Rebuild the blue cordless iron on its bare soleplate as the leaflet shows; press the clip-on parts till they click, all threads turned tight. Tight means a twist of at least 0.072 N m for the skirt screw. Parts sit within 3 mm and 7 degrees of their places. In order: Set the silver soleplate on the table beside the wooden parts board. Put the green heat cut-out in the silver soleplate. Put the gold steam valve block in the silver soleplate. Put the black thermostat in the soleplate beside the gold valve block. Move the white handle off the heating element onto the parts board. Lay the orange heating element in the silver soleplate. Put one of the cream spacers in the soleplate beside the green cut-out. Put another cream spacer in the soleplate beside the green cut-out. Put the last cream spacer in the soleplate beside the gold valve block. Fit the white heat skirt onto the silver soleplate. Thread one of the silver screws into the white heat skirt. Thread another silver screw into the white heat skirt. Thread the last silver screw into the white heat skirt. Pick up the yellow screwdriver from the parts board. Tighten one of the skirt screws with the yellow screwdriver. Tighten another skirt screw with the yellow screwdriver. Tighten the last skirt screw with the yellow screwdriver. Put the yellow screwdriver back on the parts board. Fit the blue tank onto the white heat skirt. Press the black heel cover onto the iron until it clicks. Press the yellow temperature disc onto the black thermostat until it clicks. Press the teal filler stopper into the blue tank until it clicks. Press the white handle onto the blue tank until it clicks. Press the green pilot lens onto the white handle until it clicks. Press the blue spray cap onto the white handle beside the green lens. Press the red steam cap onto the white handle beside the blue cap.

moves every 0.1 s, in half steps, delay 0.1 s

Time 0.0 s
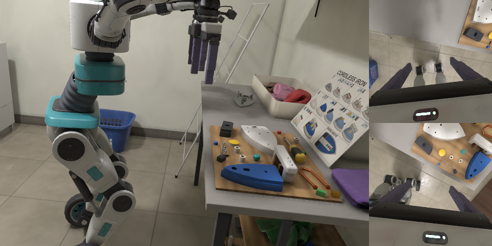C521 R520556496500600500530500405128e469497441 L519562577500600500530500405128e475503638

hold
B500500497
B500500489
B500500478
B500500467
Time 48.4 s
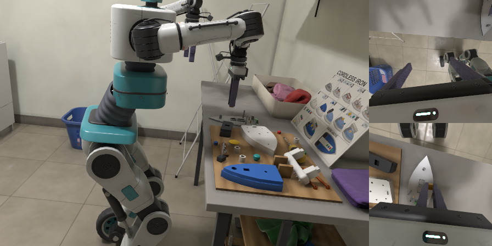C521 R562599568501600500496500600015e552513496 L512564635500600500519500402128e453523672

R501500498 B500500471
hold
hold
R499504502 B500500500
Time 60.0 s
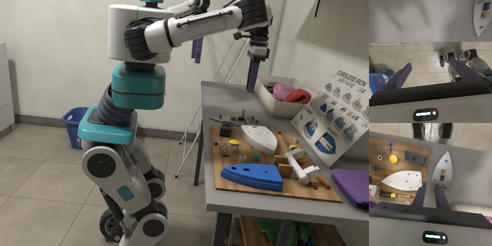C521 R573574542500600500503500600028e547502472 L520564630500600500511500401128e464523672

R500500500
hold
B500500499
B500500492
B500500479
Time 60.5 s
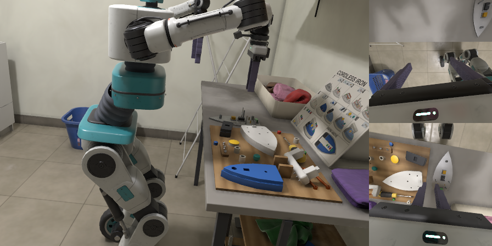C521 R573573542500600500503500600028e547502471 L520564630500600500511500401128e464523672

R501500498 L501500498 B500500463
B500500450
R500500497 L501500498 B500500440
R500500497 L501500498 B500500433
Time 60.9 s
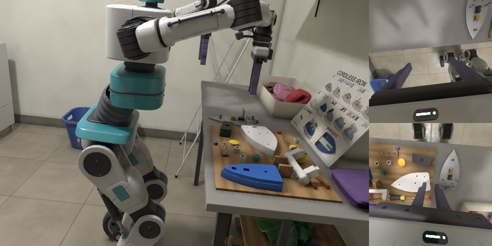C521 R573573530500600500514500599028e540502462 L529564622500600500500500400128e478523670

Re499492502 B500500430
B500500431
B500500435
B500500442
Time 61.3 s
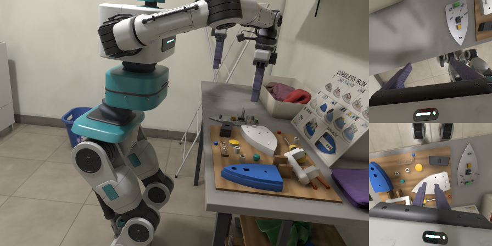C521 R570573505500600500534500594028e523501446 L547564605500600500480500402128e506523662

B500500453
B500500466
R500500503 B500500481
L500500503
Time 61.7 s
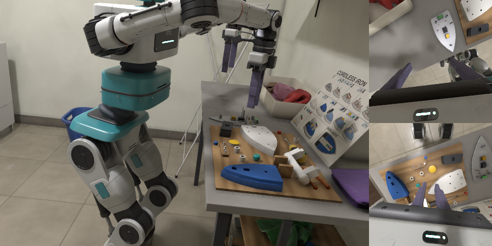C521 R564573488500600500548500588028e509501437 L556564590500600500465500406128e525523653

L499500504
R502500501
hold
hold
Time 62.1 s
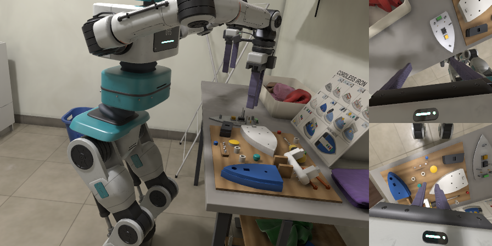C521 R564573487500600500548500588028e508501437 L557564590500600500464500407128e526523653

hold
hold
R499500504503500500500
R499502514507500501500
R497504529517502501500e498504493
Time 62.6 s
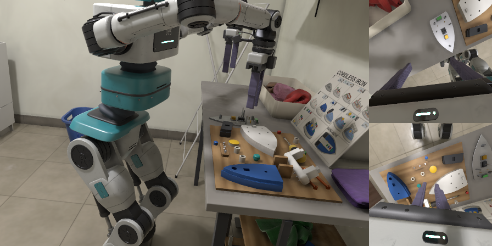C521 R564573488500600502548499588028e508501436 L557564590500600500464500407128e526523653

R496504546527502501500e496504489
R497498562536504503500e494508485
R498492576544508502500e492512481
R505480583553512501500e489512476
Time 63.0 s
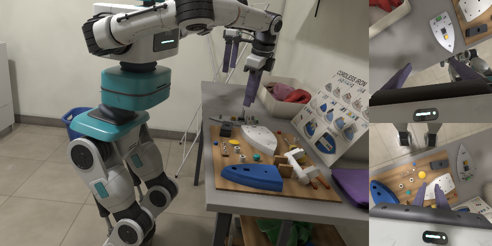C521 R563574499499597524551480584028e508502434 L557564590500600500464500407128e526523653

R511464588560516502500e489518473
R522446587566524501500e487522469
R538428577568532501500e484522466
R558414559571540501500e482524465
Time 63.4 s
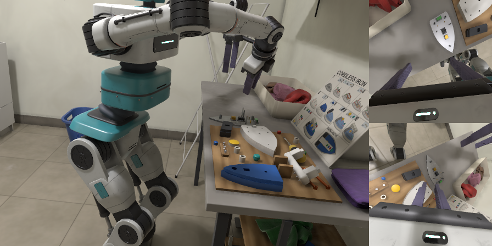C521 R567564518505577564562448558028e505506429 L557564590500600500464500407128e526523653

R576406533571548501500e480526464
R595404500569556504500e478528464
R608412461565564509500e476526466
R616432426560570512500e476530466
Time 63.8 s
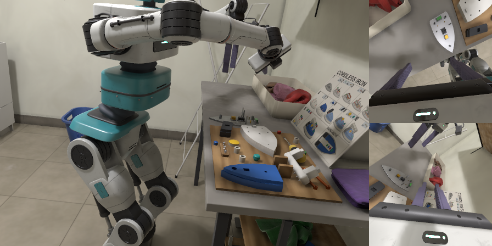C521 R585544522534537586575434499028e501510422 L557564590500600500464500407128e526523653

R616458391551574516500e474528466
R605488364545574521500e472528467
R589522345540574527500
R568550339533572532500e473524473
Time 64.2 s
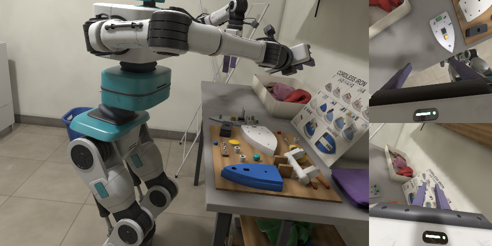C521 R608538497574516565565456438028e496516415 L557564590500600500464500407128e526523653

R541574341525568536500e473522476
R515592350520562539500e472518477
R495598365517554539500e478516482
R479596386513546538500e481516485
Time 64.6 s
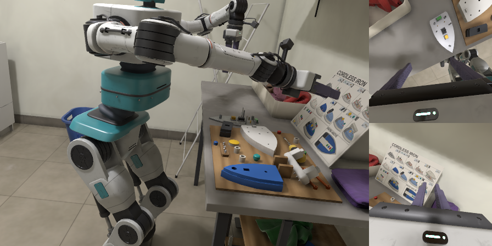C521 R616555463591530528533485407028e490521410 L557564590500600500464500407128e526524653

R467590407510538536500
R462580426508532532500
R464564446506524525500
R473546463505516519500e489506494
